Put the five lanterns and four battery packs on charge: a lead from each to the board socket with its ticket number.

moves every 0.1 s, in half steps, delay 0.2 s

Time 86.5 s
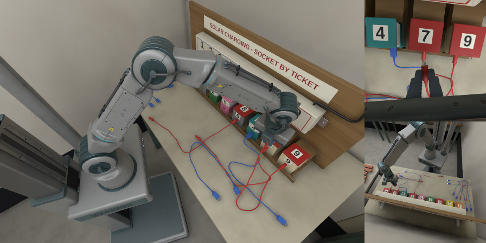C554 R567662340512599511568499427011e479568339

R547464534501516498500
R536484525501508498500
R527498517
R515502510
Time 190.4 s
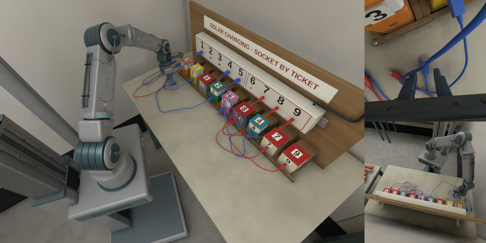C554 R464691465509600503527501404030e424584399

R502514501
hold
hold
R501500498501500498469
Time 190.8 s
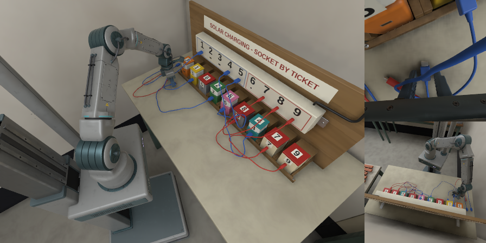C554 R465698465508600503527501404030e426587401

hold
R500500500500500500500
hold
R500496500
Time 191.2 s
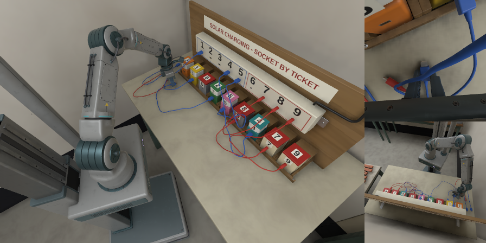C554 R465698465509600503527501404016e425587401

R495482497
R490464494
R490438482500496500500
R494418468500492500500
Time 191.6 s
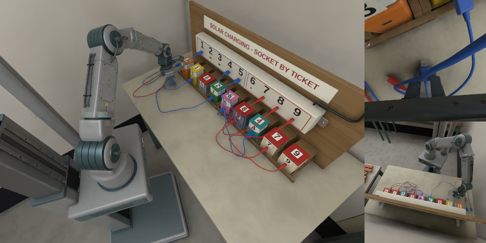C554 R464695465509600503527501404016e425586400

R507408455500488500500
R523408448499486502500
R542416444499486502500
R557422444500486500500
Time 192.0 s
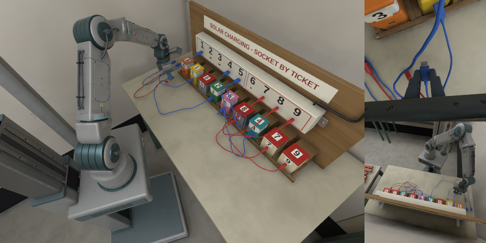C554 R464681459509599504532501405016e423574391

R565426446498486499500e520460453
R569428454498486499500e523470460
R582438471500486500500e534488476
R595452491500486500500
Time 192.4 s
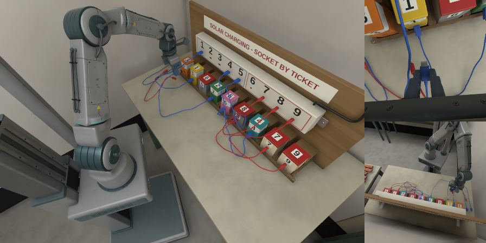C554 R477661446508600505543501410016e428563379

R606468515499488502500
R606482531500490500500
R594490535500492500500
R574494533501494498500
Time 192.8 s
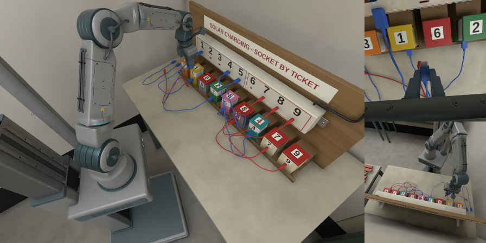C554 R497652445507600505552501414016e437564377

R551500528501496498500
R534502521
R519502512
hold
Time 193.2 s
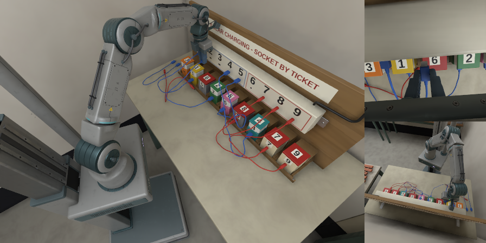C554 R512651451508600505555500417016e448574384

hold
R500498500
hold
hold
hold
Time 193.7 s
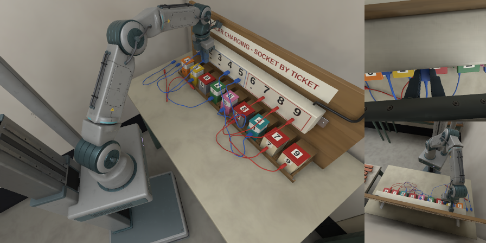C554 R513651453508600506555500417016e450576385

R508500503
R515500507
R517502511
R516502512
R517500511
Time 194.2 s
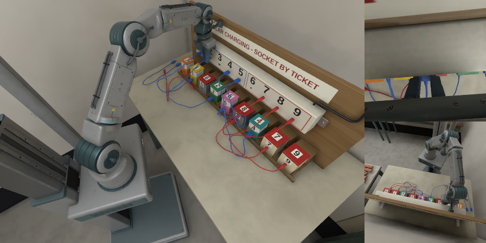C554 R515651453508600506555500417016e452578386

R520500513
R519502512
hold
hold
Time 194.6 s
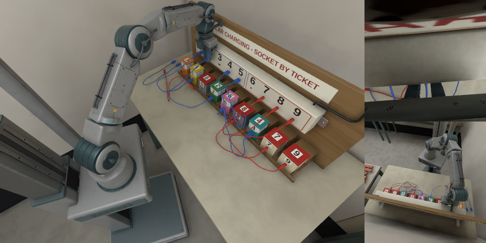C554 R516651455506600504555500417016e454582388

hold
R505500503
R498500499
hold
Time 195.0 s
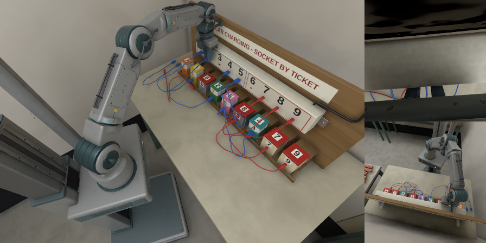C554 R517652455507600505555500417016e455582388

R500498500500500500511
hold
hold
hold
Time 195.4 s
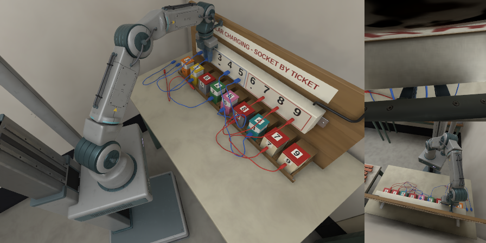C554 R517652455508600506555501417026e454581387

R497498501
R496486500
R492470495
R473458483
R448458477500494500500
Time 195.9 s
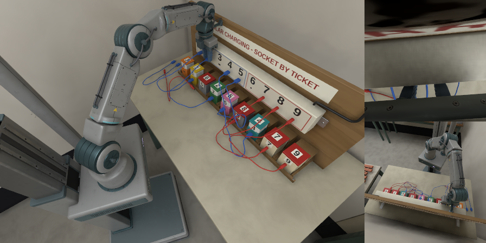C554 R517650455507600505555500417027e454580387

R421472505500476500500
R405492542500458500495
R399508566500448500500
R399514571500444500500
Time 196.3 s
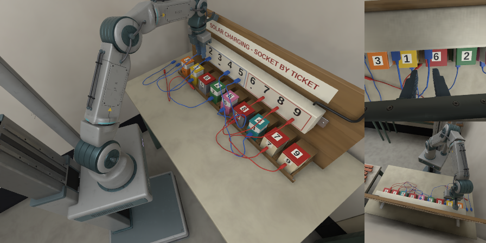C554 R506642453507600506561501421027e447572382

R403526567500446500500
R406542566500448500500e471524534
R414560562500452500500
R422574557500456500500
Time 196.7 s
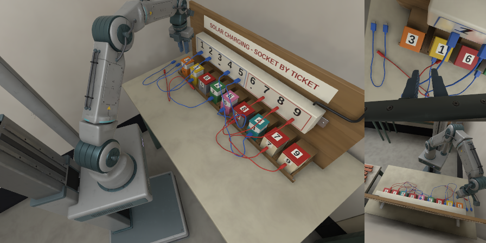C554 R485646468505600509587500451022e441573386

R430586551500460500500
R431590549500460500500
R431590549502462501500
R432590547502464501500
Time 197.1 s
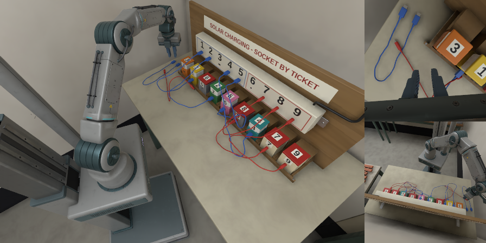C554 R470658479502600509598500479022e436581395

R443586542500468500500
R452580536500474500500
R471562524502484501500
R487542513
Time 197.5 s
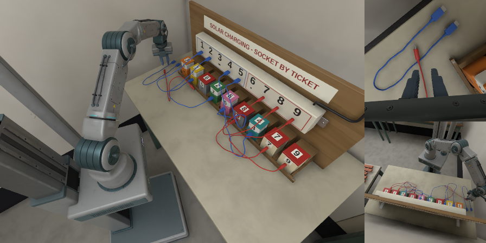C554 R454680490499600509600500509022e434594404

R500520504501498498500
hold
R500498500500500500500
R501498498
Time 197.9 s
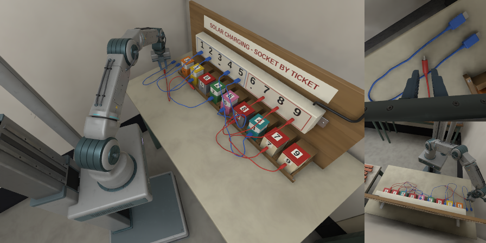C554 R450690494499600509599500516022e433602407

R501502498
R500512500
R499522502
R500528504
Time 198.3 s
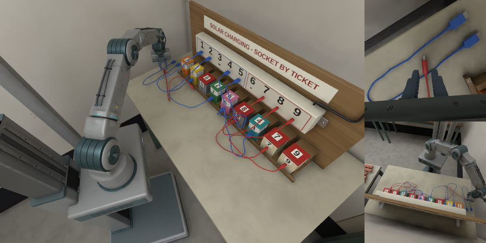C554 R450690494499600509599500516022e433602407

R500528504502502501500
R501520503
R500510500500500500478
hold
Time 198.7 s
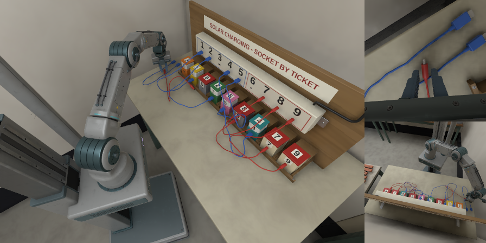C554 R450696495499600510599500516022e433605409

hold
hold
R500498500
R499484497
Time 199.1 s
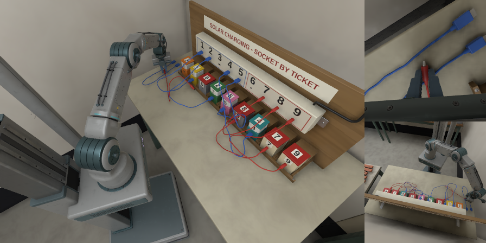C554 R450697495499600510599500516011e433606409

R495468490500504500500
R471464467500514500500
R444470443500526500500
R427478428500534500500e436410459
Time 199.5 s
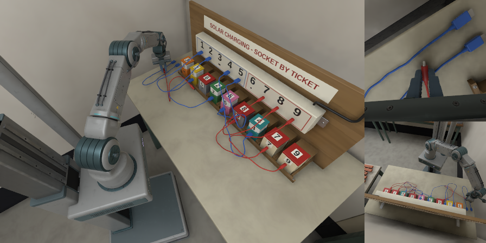C554 R450694494499600510599500515011e433603408

R425482420500538500500
R434486409498544499500
R450486400497552501500
R470486391499560502500
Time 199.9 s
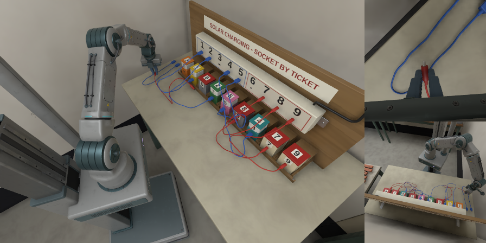C554 R436689480501599510600500492011e421585400

R486486383499564502500
R499486379498566499500
R505486380498568499500
R517488383497568501500
